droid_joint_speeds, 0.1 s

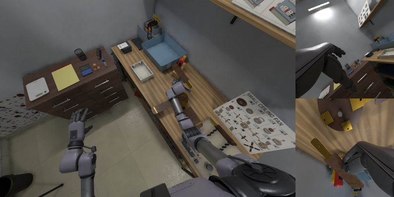R joints 17 7 71 -27 -49 -111, 607 -455 197, 65 -75 -11, 16 27 -95, 0, tips 15 41 124, 21 53 125, 5 52 125, -12 43 56, -28 40 51. L joints -25 17 131 12 -23 4, 448 281 328, 70 -12 -71, -70 12 -71, 96, tips 15 12 123, 26 -105 124, 5 -106 125, -16 -106 122, -40 -102 103. Torso joints 625. Base. Head -18 66. Camera 217 -18 915, 39 -12 -91, -31 -95 0

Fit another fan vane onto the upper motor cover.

[-0.01, 0.01, 0.02, 0.01, -0.01, -0.01, 1.00, 0.000, 0.000, 0.000, 0.000, 0.000, 0.000, 0.000, 0.000, 0.000, 0.000, 0.000, 0.000, 0.000, 0.000, 0.000, -0.02, -0.02, 0.01, 0.00, 0.00, -0.02, 0.00, 0.000, 0.000, 0.000, 0.000, 0.000, 0.000, 0.000, 0.000, 0.000, 0.000, 0.000, 0.000, 0.000, 0.000, 0.000, 0.000, 0.194, 0.246, -0.29, 0.00, 0.00]
